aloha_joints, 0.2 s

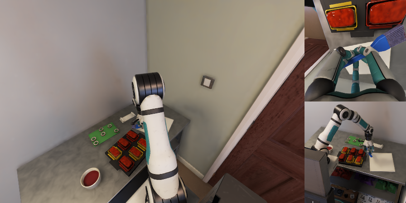R joints 31 35 104 -11 48 29, 476 -285 117, -16 -6 -98, 61 -79 -5, 22, tips 0 -8 143, 11 -8 146, 14 21 145, -13 21 146, -11 -7 146. Torso joints 727. Base. Camera 3 124 866, 55 -56 -62, -71 -70 0
[0.534, 0.602, 1.817, -0.185, 0.838, 0.513, 0.14, 0.000, -0.008, 0.143, 0.011, -0.008, 0.146, 0.014, 0.021, 0.145, -0.013, 0.021, 0.146, -0.011, -0.007, 0.146, 0.727, 0.000, 0.000, 0.000]

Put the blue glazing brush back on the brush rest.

[0.513, 0.692, 1.652, -0.140, 0.882, 0.338, 0.05, 0.000, 0.001, 0.137, -0.008, 0.003, 0.132, 0.002, 0.003, 0.135, -0.002, 0.002, 0.135, 0.010, 0.005, 0.130, 0.727, 0.000, 0.000, 0.000]
